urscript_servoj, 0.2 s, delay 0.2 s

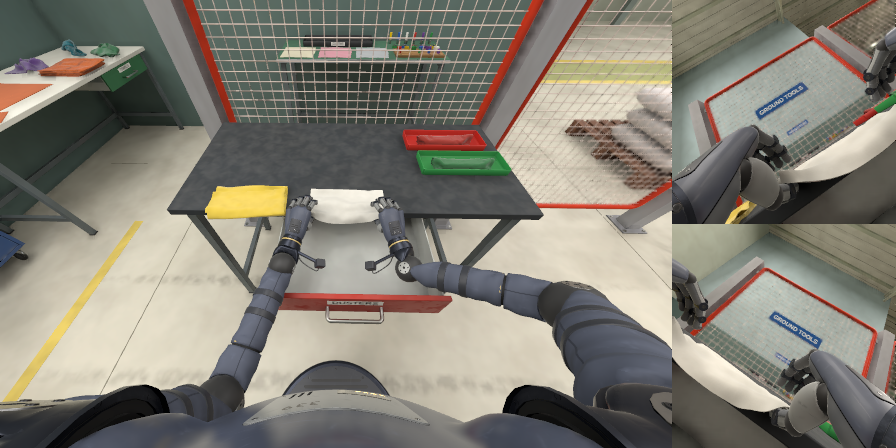R joints 42 39 -88 88 -75 -56 133, 618 -129 875, 86 22 -46, 45 12 89, 28, tips 15 23 124, 21 66 125, 4 66 125, -12 67 121, -28 72 109. L joints 5 0 -13 84 -9 12 10, 626 77 875, 86 -23 -45, -44 12 -89, 26, tips 15 -25 125, 21 -66 125, 4 -66 125, -12 -64 122, -27 -72 109. Torso joints 726. Base. Head 0 52. Camera 125 0 1431, 62 0 -79, 0 -100 0
servoj([0.7377, 0.6844, -1.5339, 1.5304, -1.3005, -0.9736, 2.3203]) # right
rq_move(180) # right
set_thumb([0.015, 0.023, 0.124]) # right
set_index([0.021, 0.066, 0.125]) # right
set_middle([0.004, 0.066, 0.125]) # right
set_ring([-0.012, 0.067, 0.121]) # right
set_little([-0.028, 0.072, 0.109]) # right
servoj([0.0803, -0.0017, -0.2312, 1.4627, -0.1627, 0.2098, 0.1796]) # left
rq_move(185) # left
set_thumb([0.015, -0.025, 0.125]) # left
set_index([0.021, -0.066, 0.125]) # left
set_middle([0.004, -0.066, 0.125]) # left
set_ring([-0.012, -0.064, 0.122]) # left
set_little([-0.027, -0.072, 0.109]) # left
set_torso([0.726])
set_base([0.000, 0.000, 0.0000])
set_head([0.0006, 0.9060])

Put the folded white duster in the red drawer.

servoj([0.7284, 0.6855, -1.5367, 1.5271, -1.3121, -0.9807, 2.3283]) # right
rq_move(214) # right
set_thumb([0.015, 0.029, 0.124]) # right
set_index([0.021, 0.058, 0.125]) # right
set_middle([0.004, 0.058, 0.125]) # right
set_ring([-0.012, 0.059, 0.122]) # right
set_little([-0.028, 0.064, 0.109]) # right
servoj([0.0706, -0.0014, -0.2296, 1.4607, -0.1630, 0.2216, 0.1775]) # left
rq_move(223) # left
set_thumb([0.015, -0.033, 0.125]) # left
set_index([0.021, -0.058, 0.125]) # left
set_middle([0.004, -0.058, 0.125]) # left
set_ring([-0.012, -0.056, 0.122]) # left
set_little([-0.027, -0.063, 0.109]) # left
set_base([0.000, 0.000, -0.0001])
